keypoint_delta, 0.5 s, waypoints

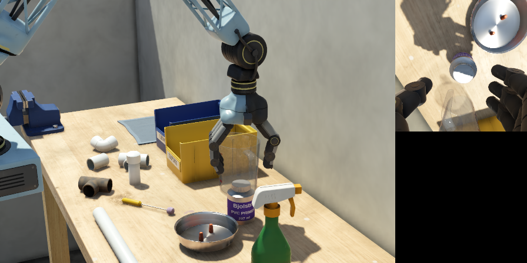R 97 617 1481, 0 100 0, -100 0 2, 94, tips 0 -60 176, 30 57 178, 0 57 178, -30 57 178. Camera 776, -1 34 94, 100 2 0

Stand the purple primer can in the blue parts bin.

R497598501504501499495501499t500500500i500500500m500500500r500500500
